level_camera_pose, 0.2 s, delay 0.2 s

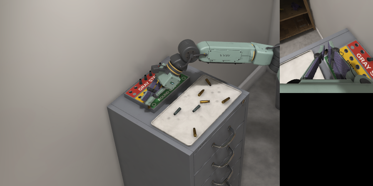R -86 1147 1187, -66 71 -24, -34 0 94, 9. Base. Camera 1998, -7 68 73, 99 10 0
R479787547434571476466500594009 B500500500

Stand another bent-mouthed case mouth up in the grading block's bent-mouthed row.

R480784558436576499497499600000
